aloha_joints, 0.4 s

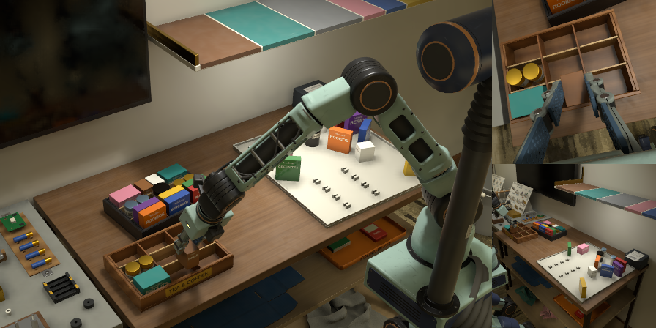R joints -59 33 6 100 -48 43 98, 400 452 118, 51 0 -86, 1 -100 0, 34. Torso joints 252. Base. Camera -628 1072 1163, 66 -50 -56, -59 -81 3
[-1.022, 0.576, 0.108, 1.741, -0.837, 0.751, 1.704, 0.25, 0.252, 0.000, 0.000, 0.000]

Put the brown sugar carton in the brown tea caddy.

[-1.005, 0.592, 0.118, 1.726, -0.819, 0.748, 1.678, 0.22, 0.251, 0.000, 0.000, 0.000]
